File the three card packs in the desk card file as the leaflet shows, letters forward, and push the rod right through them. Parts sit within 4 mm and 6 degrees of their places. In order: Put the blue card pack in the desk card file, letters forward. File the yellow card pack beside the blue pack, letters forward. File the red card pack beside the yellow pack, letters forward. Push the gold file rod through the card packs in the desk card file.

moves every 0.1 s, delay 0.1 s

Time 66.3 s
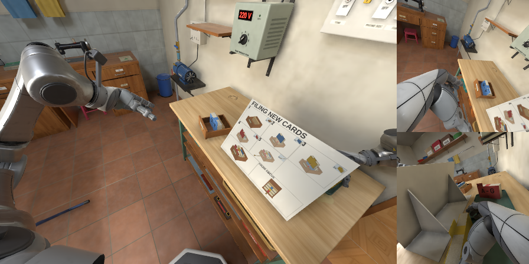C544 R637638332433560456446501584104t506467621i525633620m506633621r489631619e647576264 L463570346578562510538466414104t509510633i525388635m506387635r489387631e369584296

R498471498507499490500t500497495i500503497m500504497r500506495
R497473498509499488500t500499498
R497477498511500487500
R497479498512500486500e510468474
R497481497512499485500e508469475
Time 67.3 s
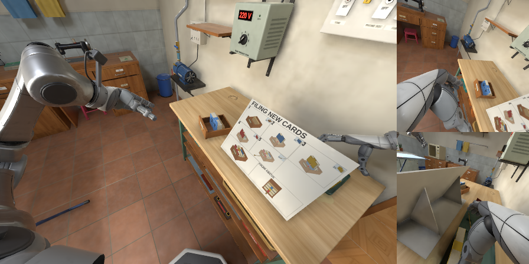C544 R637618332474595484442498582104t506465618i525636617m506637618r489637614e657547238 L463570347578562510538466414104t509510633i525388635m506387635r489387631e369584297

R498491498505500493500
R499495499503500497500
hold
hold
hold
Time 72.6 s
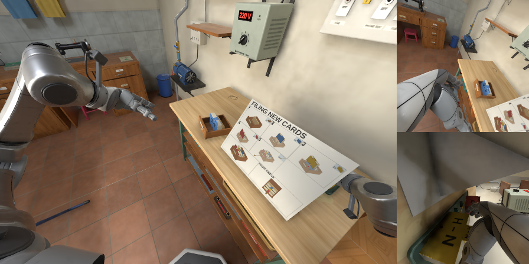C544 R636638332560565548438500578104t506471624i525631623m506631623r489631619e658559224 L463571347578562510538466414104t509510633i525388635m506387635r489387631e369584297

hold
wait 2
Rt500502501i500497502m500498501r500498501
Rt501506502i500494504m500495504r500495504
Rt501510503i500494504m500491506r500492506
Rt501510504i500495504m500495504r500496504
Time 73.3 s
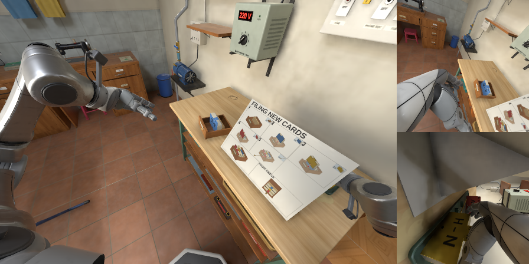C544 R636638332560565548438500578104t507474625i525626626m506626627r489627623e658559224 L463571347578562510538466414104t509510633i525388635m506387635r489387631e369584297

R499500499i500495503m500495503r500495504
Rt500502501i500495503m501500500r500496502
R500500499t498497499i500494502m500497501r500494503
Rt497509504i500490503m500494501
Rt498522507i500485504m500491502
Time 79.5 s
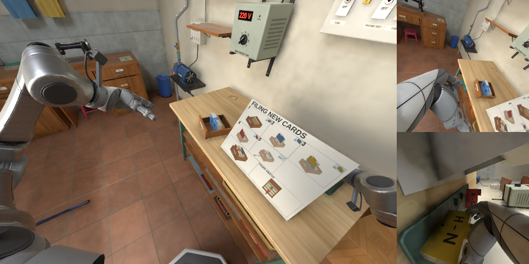C544 R645639338561564547440500580104t507479627i525625627m506626627r489626623e658560226 L463571347578562510538466414104t509510633i525388635m506387635r489387631e369584297

Rt500501501i500501500m500501500r500495503
Rt500507502i500497500m500500499r500497502
Rt499519505i500491503m500497500
Rt500531506i499484505m500492501
Rt499528505
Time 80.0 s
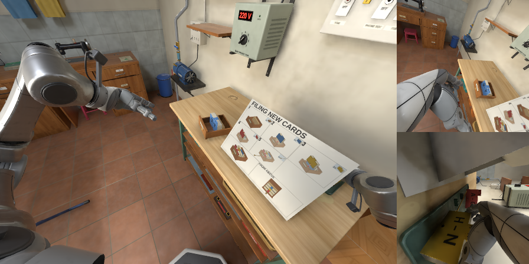C544 R645639337561564546440500580104t508484629i525622628m506622629r489620627e658560225 L463570347578562510538466414104t509510633i525388635m506387635r489387631e369584297

Rt499528504i499484505m500492502r500498501
Rt499526504i499484505
Rt499526504r500499501
Rt498526504
Rt498526504i499484505
Rt498526504
Rt498526504
R499498499t498526504
R501493500t498526504
R503486501t498526503
R509476506t498526503
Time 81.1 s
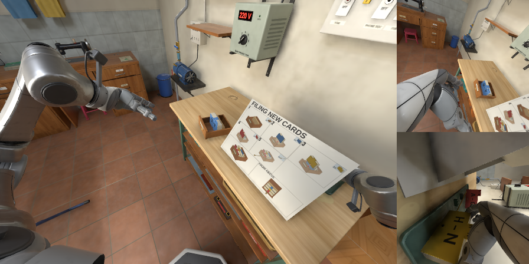C544 R645638337561564546440500580104t508486630i526622628m507621629r489619628e658558225 L463571347578562510538466414104t509510633i525388635m506387635r489387631e369584297

R515469511t498526503
R518467522t498525503
R518469529t498525503i498483505
R511480521t498525503m500491502
R504491507t498524503
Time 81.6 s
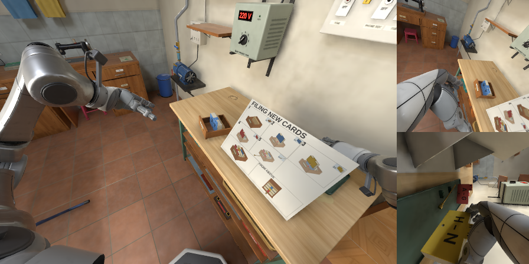C544 R653623347561564546440500580104t509487630i526622628m507622629r489619628e658551229 L463571347578562510538466414104t509510633i525388635m506387635r489387631e369584297

Rt498524503
R499498498t498524503
Rt498524503
Rt497524503
Rt497524503
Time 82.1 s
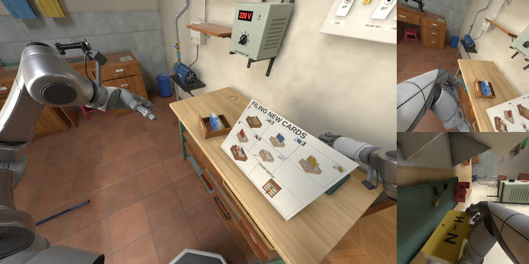C544 R653623348561564547440500580104t509487630i526622628m507622629r489619628e658551229 L463570347578562510538466414104t509510633i525388635m506387635r489387631e369584297

Rt497524503
Rt498527503i498481506m500490502
Rt498528503i498480506
Rt498528503
Rt498528503
Rt498528503
Rt498528503
Rt498528503
Rt498528503
Rt498528503
R500496504500501500500t498526503m499490502
R502491514t498525503
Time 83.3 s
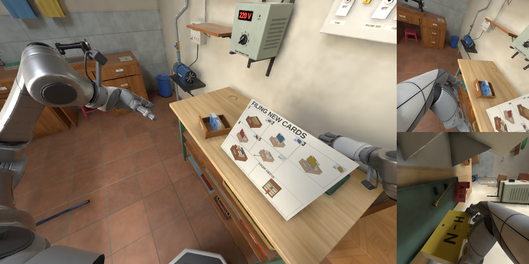C544 R653623348561564546440500580104t509487630i526622628m507622629r489619628e658551230 L463570347578562510538466414104t509510633i525388635m506387635r489387631e369584297

R503484527t498524503i497481506
R502477538500501500500t498524503
R499473544500502500500t498524503
R493471546500502500500t498523503m500491502
R487470545501502499500t497523503i498481505
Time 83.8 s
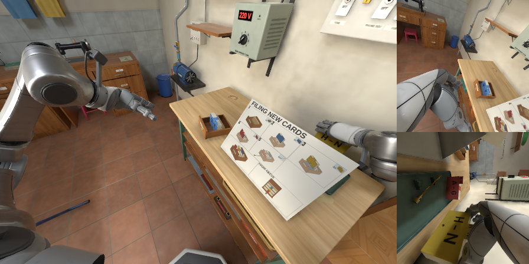C544 R655614366562565544442500581104t509487630i525622629m507621629r489619628e656551245 L463571347578562510539466414104t509510633i525388635m506387635r489387631e369584297

R481470544501502499500t497523503e489495544
R476471543501503500500t497523503e488496544
R472472541500503500500t497524503i498483505
R467474538500503500500t497524503
R463474536t497524503
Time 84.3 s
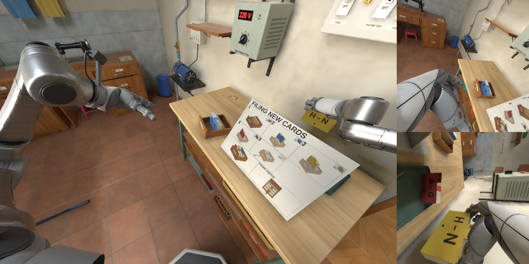C544 R644600388564564542445500584104t508486630i525621629m507621630r489619628e650549266 L463570346578562510539466414104t509510633i525388635m506387635r489387631e369583297

R460475534501503500500t497524503
R458477532501503500500t497523503
R455480529501503500500t497523503e474499542
R453481527500503500500t497523503i498482505e470497543
R451482525500503499500t497523503e469496540
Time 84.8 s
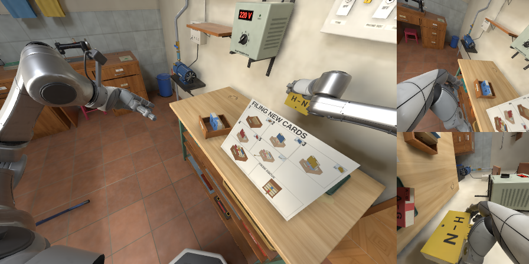C544 R623589405566565538450500587104t508486630i525621629m507621630r489619628e638548287 L463571346578562510538466414104t509510633i525388635m506387635r489387631e369583296

R451484523501503499500t497523503
R450486521501503500500t497523503
R448487519501503500500t497523503
R447490517500503500500t497523503
R447493515500503500500t497523503e457499533
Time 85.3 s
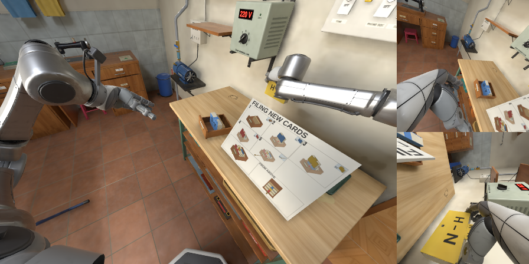C544 R597582417569564534455500590104t508486630i526621629m507621630r489619628e620546305 L463570346578562510538466414104t509510633i525388635m506387635r489387631e369583297

R446494513501504500500t497523503e456499530
R445497510501504500500t497523503e455501527
R444501507500503500500t497523503e453503525
R445503506500503500500t497523503
R446506503501503500500t497523503
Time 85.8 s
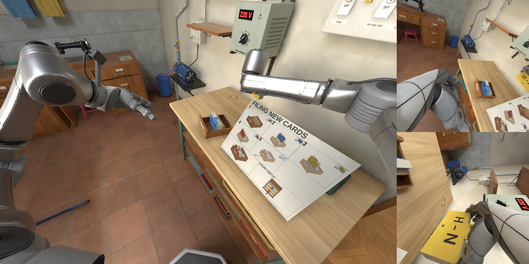C544 R569582423571564529462500592104t508486630i526621629m507621630r489619628e597547318 L463570346578562510538466414104t509510633i525388635m506387635r489387631e369583296

R446510500501504500500t497523503
R447513497500504500500t497523503
R449517494500503500500t497523503e453512511
R452522491501503500500t497523503e456514508
R455527488501503500500t497523503e459515505
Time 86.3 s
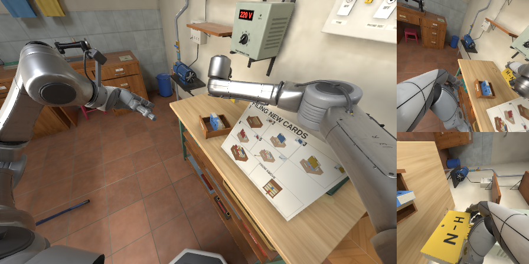C544 R541589423573564524468500595104t508486630i526621629m507621630r489619628e574553324 L463571346578562510538466414104t509510633i525388635m506387635r489387631e370583296

R459530486500503500500t497522503
R465530485500503499500t497522503
R472529485t497522503
R479527487501502499500t497522503
R486522490t497522503
